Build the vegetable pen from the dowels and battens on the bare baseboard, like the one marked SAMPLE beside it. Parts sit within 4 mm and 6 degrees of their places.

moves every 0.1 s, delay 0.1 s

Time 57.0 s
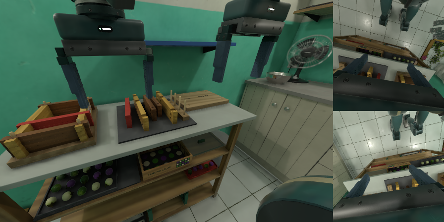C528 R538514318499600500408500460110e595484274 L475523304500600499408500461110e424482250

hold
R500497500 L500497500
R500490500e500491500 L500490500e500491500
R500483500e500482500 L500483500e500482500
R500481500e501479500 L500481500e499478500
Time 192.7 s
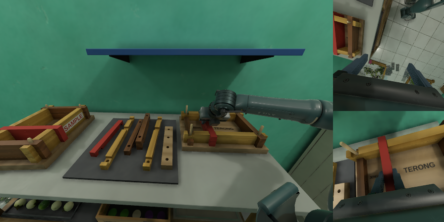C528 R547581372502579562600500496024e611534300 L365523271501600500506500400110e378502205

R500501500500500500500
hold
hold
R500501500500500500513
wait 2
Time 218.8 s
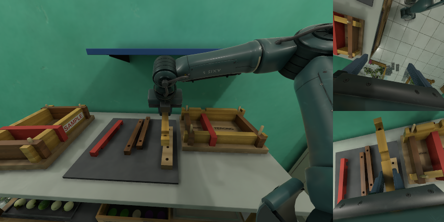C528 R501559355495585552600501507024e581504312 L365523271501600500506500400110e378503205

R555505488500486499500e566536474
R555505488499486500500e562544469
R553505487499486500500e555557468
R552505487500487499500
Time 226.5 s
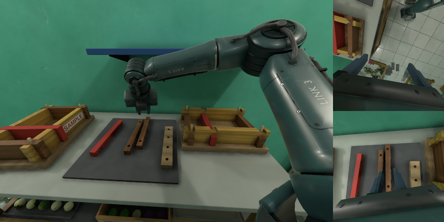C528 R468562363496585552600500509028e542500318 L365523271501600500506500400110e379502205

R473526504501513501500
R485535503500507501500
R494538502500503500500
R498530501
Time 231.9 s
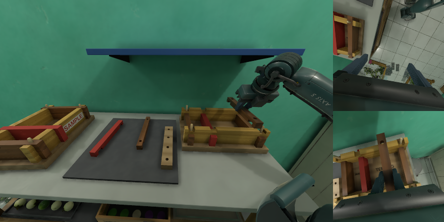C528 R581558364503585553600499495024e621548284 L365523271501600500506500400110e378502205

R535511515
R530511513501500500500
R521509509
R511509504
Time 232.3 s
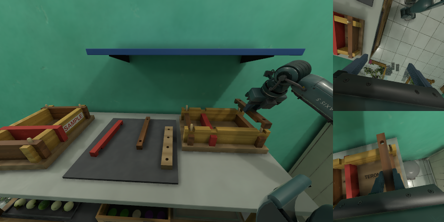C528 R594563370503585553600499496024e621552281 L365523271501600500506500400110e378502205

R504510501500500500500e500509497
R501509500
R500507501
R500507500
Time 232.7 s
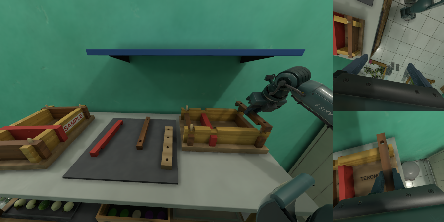C528 R595567370503585553600499496024e621555280 L365523271501600500506500400110e378502205

R500507500
R500505500
hold
hold
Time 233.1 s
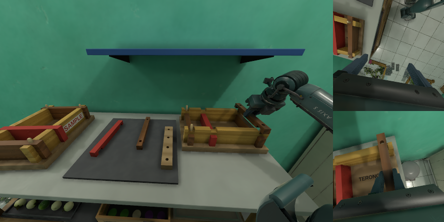C528 R595569370503585553600499496024e622555279 L365523271501600500506500400110e378502205

hold
R499505499
R500511499
R500515500
R500514500
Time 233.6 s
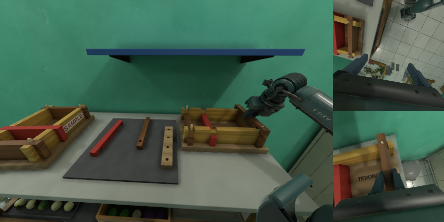C528 R595573370503584553600499496024e622557278 L365523271501600500506500400110e378502205

R500509500
R500502500
hold
hold
R500501500500500500513
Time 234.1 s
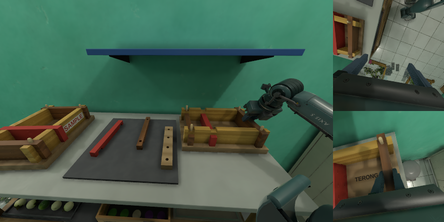C528 R595575370503585553600499496024e622557277 L365523271501600500506500400110e378502205

hold
hold
hold
R500496500
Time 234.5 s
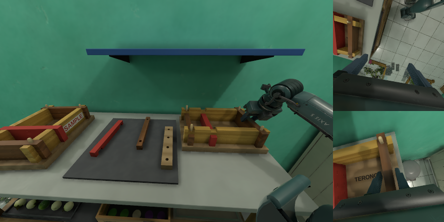C528 R595575370503585553600499496037e622557277 L365523271501600500506500400110e378502205

R500490500
R499480500
R497470500
R488470499
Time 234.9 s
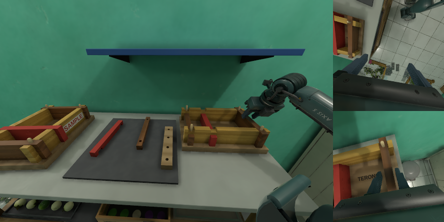C528 R594567370503585553600499496037e622554280 L365523271501600500506500400110e378502205

R476478499
R462488499500501500500
R449495498501501500500
R442499497
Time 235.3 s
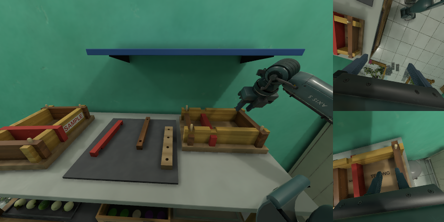C528 R578560369503584554600499495037e620545286 L365523271501600500506500400110e378502205

R439500497501501500500
R439500497501501500500e481464527
R439500497501501500500e475459528
R439499497501501501500
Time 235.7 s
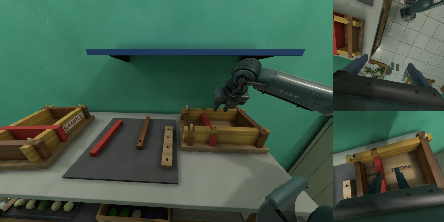C528 R551560368505583555600499494037e611529298 L365523271501600500506500400110e378502205

R438500497501501501500
R438500497
R439499498501501500500e452468527
R439499498502501500500e448471524
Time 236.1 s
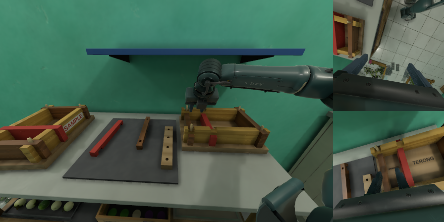C528 R520560366505582556600499492037e592514311 L365523271501600500506500400110e378502205

R438499497e445478522
R438499497501500500500e443483519
R438500498501500500500e441487515
R438500498502501501500e440491510
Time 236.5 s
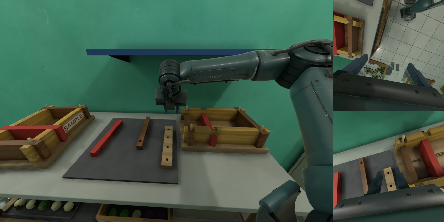C528 R496561365506582557600499491037e567506319 L365523271501600500506500400110e378502205

R438499497
R438499497501500500500
R438499497501500500500
R438500497502501500500
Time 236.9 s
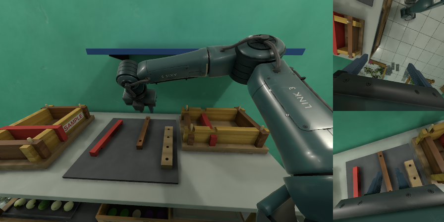C528 R466560363506581559599500489037e540505321 L365523271501600500506500400110e378502205

R438499498
R439500498
R440502498502500501500
R447510498
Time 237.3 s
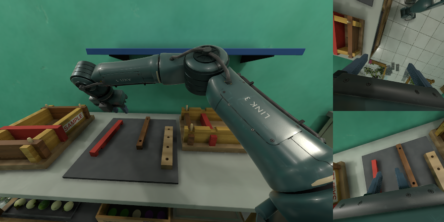C528 R442561362507580560599500488037e512512314 L365523271501600500506500400110e378502205

R459522499
R473532501501500500500
R486539502
R495536502
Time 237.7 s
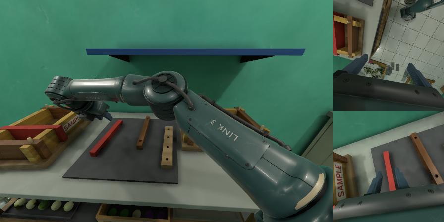C528 R429574361507579560599500488037e497524308 L365523271501600500506500400110e379502205

R499526501
R500514500
R501505500
R501501501
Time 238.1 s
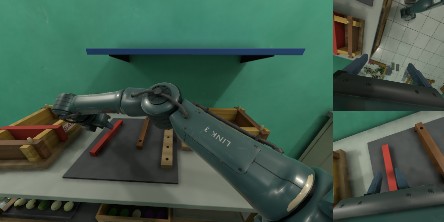C528 R429581362507579561599500488037e497528309 L365523271501600500506500400110e378502205

hold
hold
hold
R500505500
R500511500
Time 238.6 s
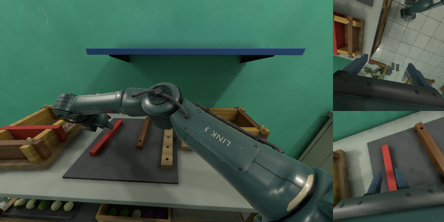C528 R429581362507579561599500488037e497528309 L365523271501600500506500400110e378502205

R500518500
R500522499
R500520499
R500514500500500500464
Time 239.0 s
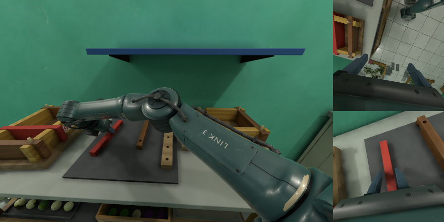C528 R429590361507579561599500488037e497532310 L365523271501600500506500400110e378502205

R500507500
hold
hold
R500499500
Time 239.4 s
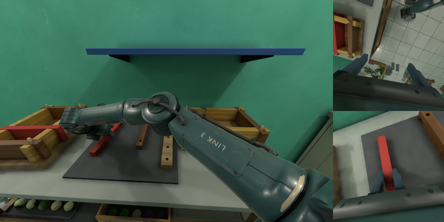C528 R429592362507579561599500488024e497533310 L365523271501600500506500400110e378502205

R500494500
R500486500
R500473500
R500461500
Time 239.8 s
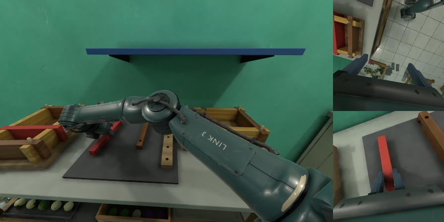C528 R429588361507579561599500488024e497530310 L365523271501600500506500400110e378502205

R503450500
R508446500
R519453501e521467504
R531465503500499500500e534467512
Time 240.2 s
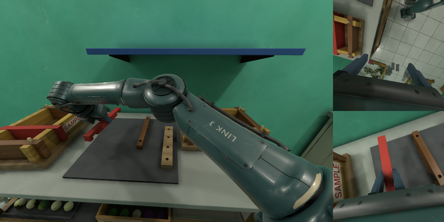C528 R431567362507579561599500488024e502518310 L365523271501600500506500400110e379502205

R544479504e548470518
R554490505500499500500
R559496505
R561500505500499499500
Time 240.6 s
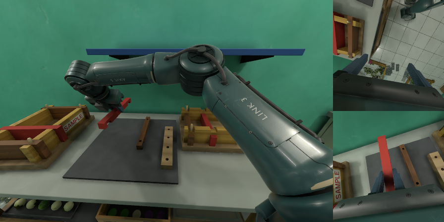C528 R455558364505579561600501490024e526507318 L365523271501600500506500400110e378502205

R560501505
R560501505
R561501506499499500500
R561501506e560501496
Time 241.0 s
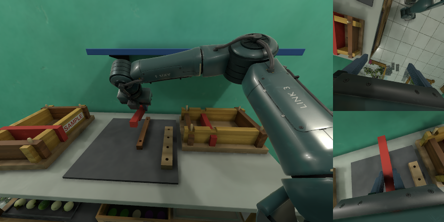C528 R478558366505579562600501492024e553505321 L365523271501600500506500400110e378502205

R560501505500499499500e558503492
R559500504500499499500e557508489
R560501505e557513486
R560501505500499500500e556517482
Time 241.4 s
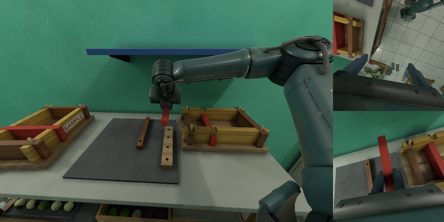C528 R504558368504579561600500494024e579508316 L365523271501600500506500400110e378502205

R559500505500499500500
R559500505500499500500
R556501505
R552503504500499500500
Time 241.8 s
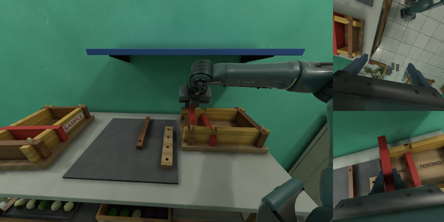C528 R534559371502579562600501495024e601519306 L365523271501600500506500400110e378502205

R540510503
R526516502
R513517502500500499500
R505514501
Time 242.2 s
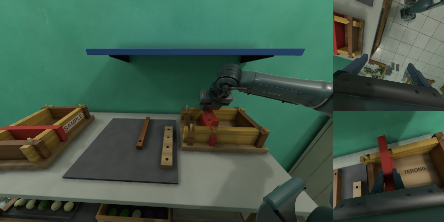C528 R546564372502579562600500496024e610529300 L365523271501600500506500400110e378502205

R501508500
R500503500
hold
hold
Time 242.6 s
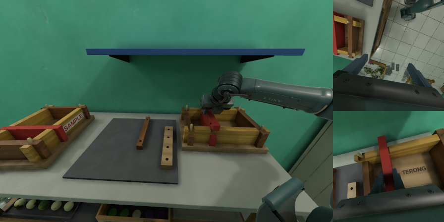C528 R547567372502579562600500496024e610530300 L365523271501600500506500400110e378502205

hold
R500501500
R501502500
R501505500
R500509499
R500512499
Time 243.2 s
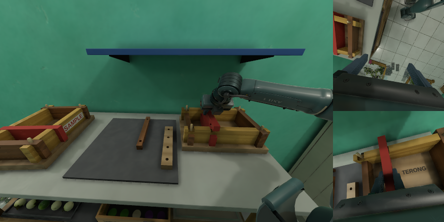C528 R547568372502579562600500496024e610531300 L365523271501600500506500400110e378502205

R500514500
R500514500
R500511500
R500506500
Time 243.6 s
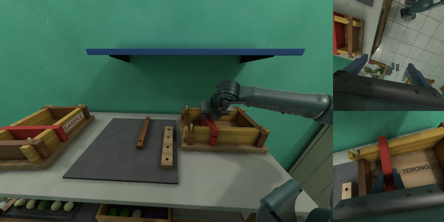C528 R547574372502579562600500496024e611533300 L365523271501600500506500400110e378502205

hold
hold
R500501500500500500513
hold
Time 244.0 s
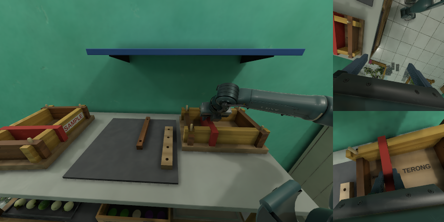C528 R547575372502579562600500496026e611533300 L365523271501600500506500400110e378502205

hold
hold
R500497500
R500491500
